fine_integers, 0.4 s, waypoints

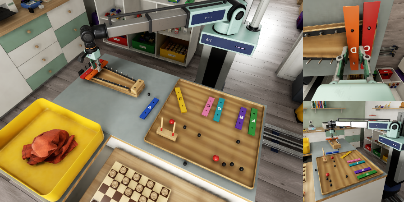R 667 -619 62, 0 0 -100, -3 -100 0, 29. Camera 1326 92 812, -58 -29 -76, -45 89 0
66690,-61892,6230,31394,-459,-72,2880

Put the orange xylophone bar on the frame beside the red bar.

66689,-61892,6060,31393,-458,-69,3896
